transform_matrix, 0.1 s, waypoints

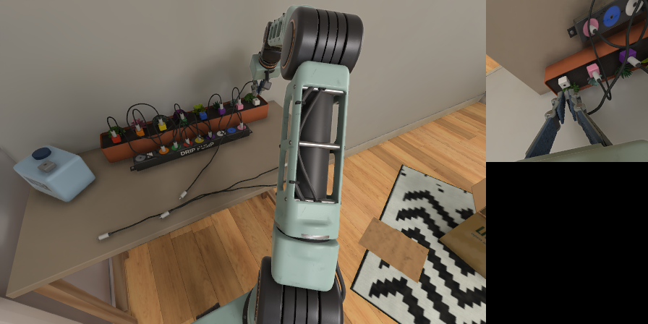R 707 -308 925, 53 -11 -84, 18 98 -1, 11. Base. Camera -7 100 1348, 63 -30 -71, -43 -90 0
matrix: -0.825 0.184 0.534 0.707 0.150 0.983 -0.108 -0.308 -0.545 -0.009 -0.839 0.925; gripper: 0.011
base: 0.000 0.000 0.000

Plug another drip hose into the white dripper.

gripper: 0.000
